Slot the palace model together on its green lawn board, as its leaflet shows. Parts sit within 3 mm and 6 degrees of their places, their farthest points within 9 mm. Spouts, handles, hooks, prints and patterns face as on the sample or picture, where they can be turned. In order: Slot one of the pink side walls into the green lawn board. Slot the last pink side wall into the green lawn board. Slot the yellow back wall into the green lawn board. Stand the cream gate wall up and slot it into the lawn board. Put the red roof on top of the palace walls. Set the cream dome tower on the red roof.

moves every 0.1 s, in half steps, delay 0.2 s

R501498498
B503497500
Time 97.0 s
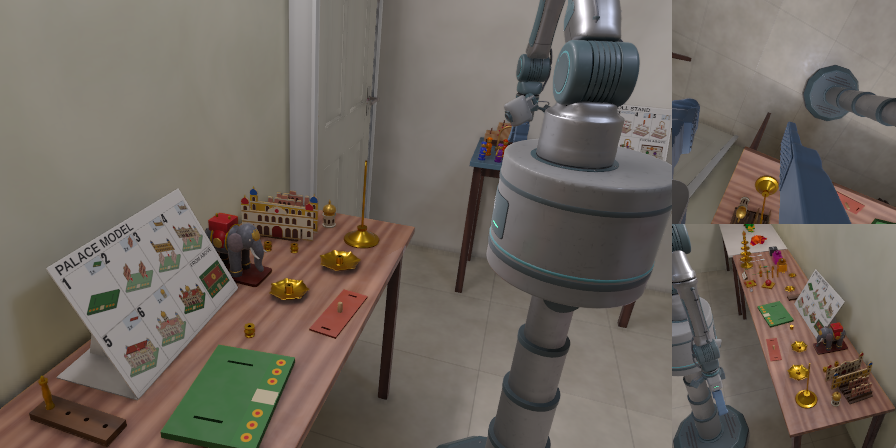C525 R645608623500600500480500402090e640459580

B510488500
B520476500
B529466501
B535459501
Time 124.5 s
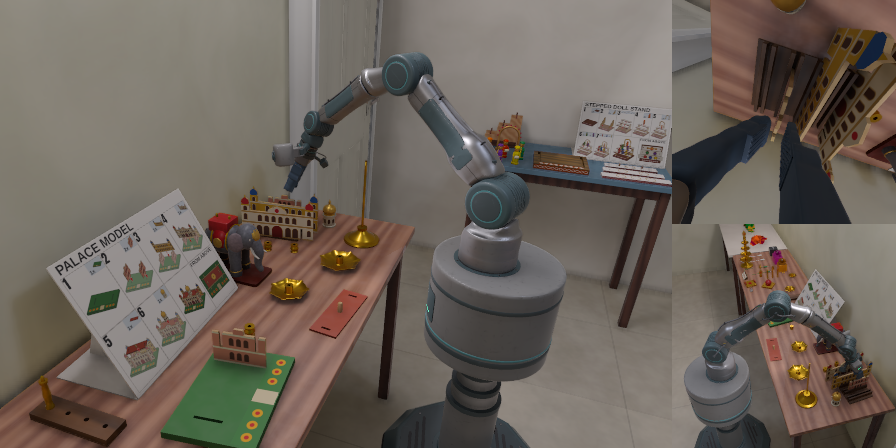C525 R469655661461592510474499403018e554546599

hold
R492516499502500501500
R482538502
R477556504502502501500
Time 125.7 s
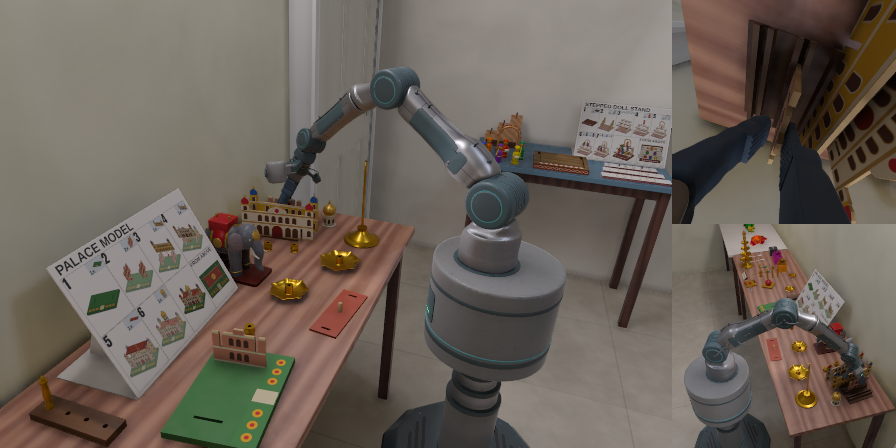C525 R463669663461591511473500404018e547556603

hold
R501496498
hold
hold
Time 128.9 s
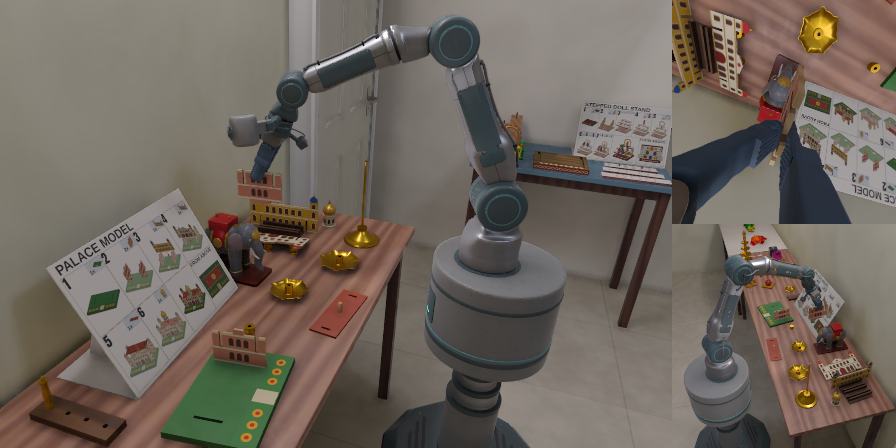C525 R455611558461591511475501403005e569521547

R492522376499498502500
R492522378
R492520378
R494522378498498499500
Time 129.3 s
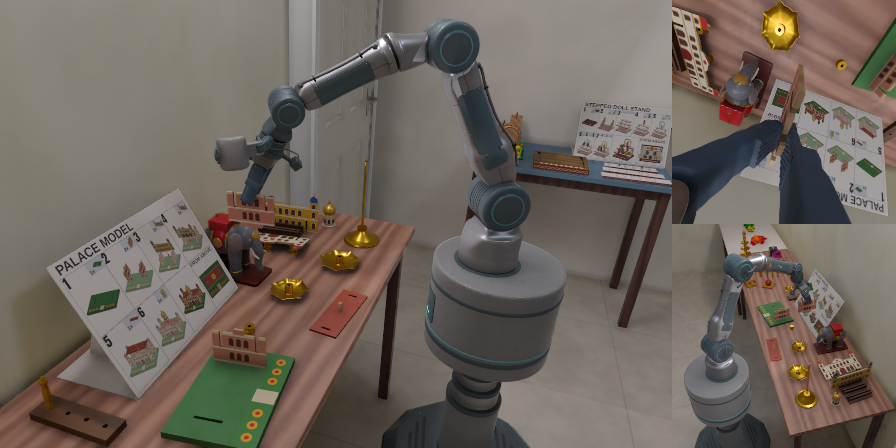C525 R453616535461591511476501403005e566523541

R494524378
R492522378
R492522378
R494522378497498501500
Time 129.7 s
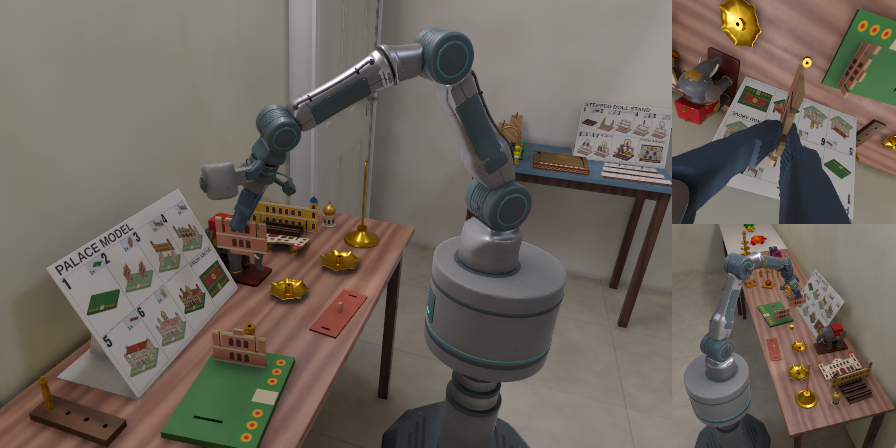C525 R451621509461591511476501403005e560527530

R494524383
R495526387
R493530391
R494532395499498502500
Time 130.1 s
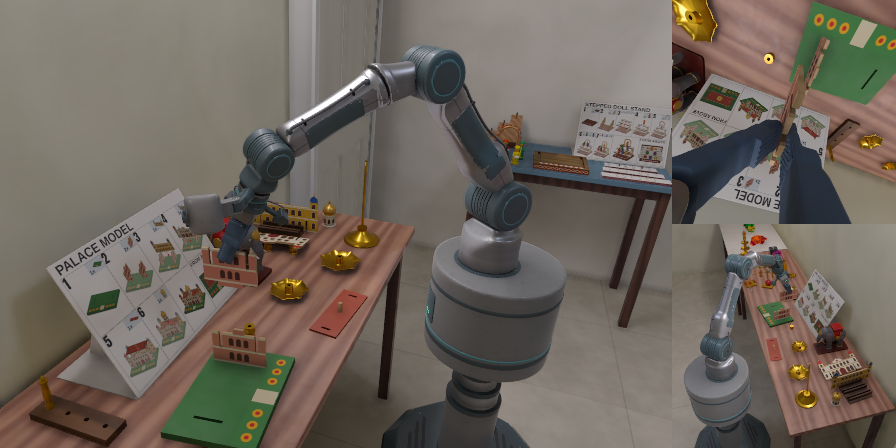C525 R449627482461591510477501403005e554535517

R494536400
R494540406
R494544412498498499500
R497550420
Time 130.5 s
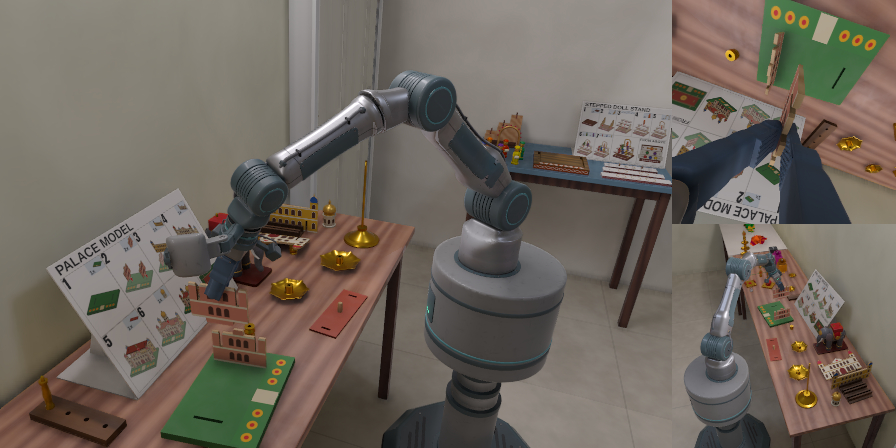C525 R447634460461591510477501403005e548547504

R496554428
R499560440
R499564451
R500564464
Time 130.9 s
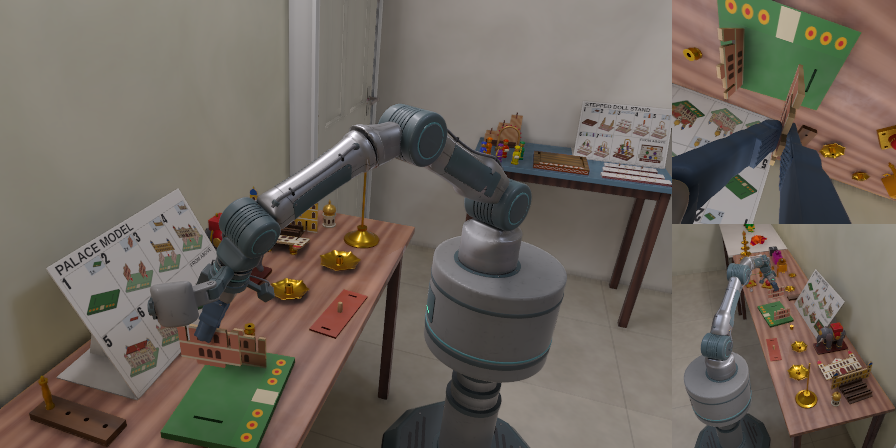C525 R446645442461592510478501403005e543561493

R500562477499498502500
R500548487
R501532496
R502512501
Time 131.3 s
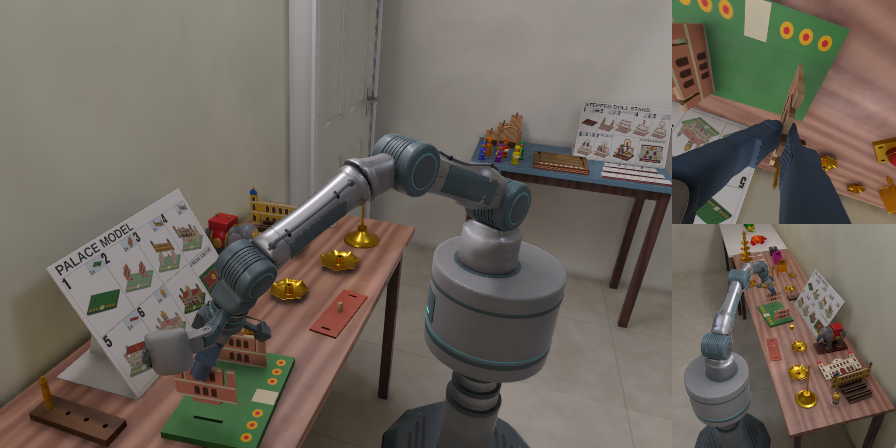C525 R445659433461592510478501402005e540573487

R504502501
hold
hold
hold
hold
